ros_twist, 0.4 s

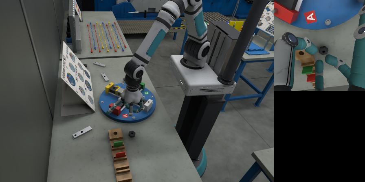R 462 238 119, 1 1 -100, -45 89 0, 23, tips 0 -20 132, 106 -35 135, 12 16 132, -12 16 133, -113 -36 129. Base. Camera 602 956 835, -17 -76 -62, -98 16 8

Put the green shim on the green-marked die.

twist: {linear: {x: 0.110, y: 0.207, z: -0.050}, angular: {x: 0.07, y: 0.05, z: -0.58}}
gripper: {position: 0.023}
thumb: {thumb_x: 0.000, thumb_y: 0.000, thumb_z: 0.000}
index: {index_x: 0.000, index_y: 0.000, index_z: 0.000}
middle: {middle_x: 0.000, middle_y: 0.000, middle_z: 0.000}
ring: {ring_x: 0.000, ring_y: 0.000, ring_z: 0.000}
little: {little_x: 0.000, little_y: 0.000, little_z: 0.000}
cmd_vel: {linear: {x: 0.000, y: 0.000}, angular: {z: 0.000}}
